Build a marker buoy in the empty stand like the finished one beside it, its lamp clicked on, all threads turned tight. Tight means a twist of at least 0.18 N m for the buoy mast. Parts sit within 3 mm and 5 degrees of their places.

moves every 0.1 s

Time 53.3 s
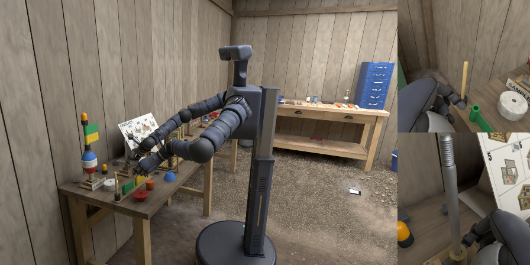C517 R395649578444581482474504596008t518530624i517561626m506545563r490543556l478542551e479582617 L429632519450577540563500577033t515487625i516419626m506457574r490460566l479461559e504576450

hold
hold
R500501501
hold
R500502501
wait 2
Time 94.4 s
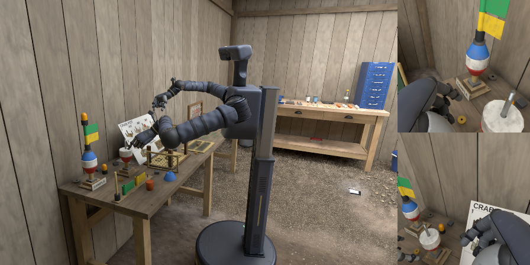C517 R437572620489577437401500517022t515521625i515573626m506544574r490540566l478539560e522545705 L415617568449580533557502582061t515505624i515401625m506456574r490460565l479461559e472581495

L549519488495508493500e510508479
L549521489494509492500e510508481
L548522489493510492500r500500501e509506483
L547523489493510492500
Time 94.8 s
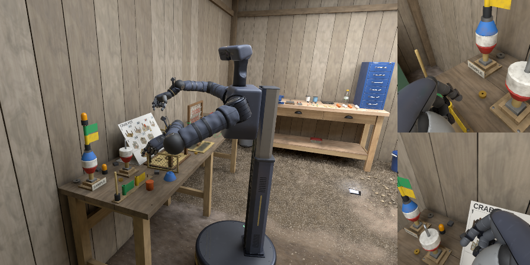C517 R437572620489577437401500517022t515521625i515573626m506544574r490540566l478539560e522545705 L436626563462587532567502574061t515505624i515401625m506456574r490460566l478461559e476584487

L545522490493509493500
L543522491494508493500
L538521492496506495500e508508493
L533520493497505496500e506506495
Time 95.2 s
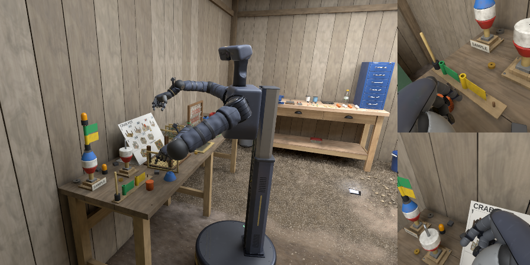C517 R437572620489577437401500517022t515521625i515573626m506544574r490540566l478539560e522545705 L455636559474592529576501565061t515505624i515401625m506456574r490460566l478461559e480588483

L526518495498503497500
L521518497498502498500
L513516499498502499500
L507514501
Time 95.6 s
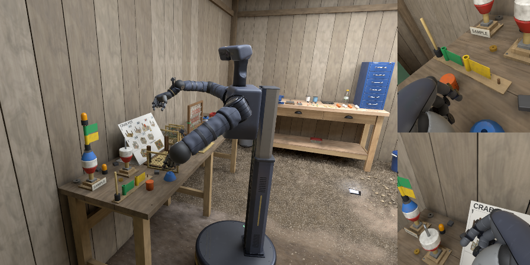C517 R437572620489577437401500517022t515521625i515573626m506544574r490540566l478539560e522545705 L464643558478594527578501562061t515505624i515401625m506456574r490460566l478461559e483592482

L502509501500501499500
hold
L500500500
hold
L500501501t500496500i500504500
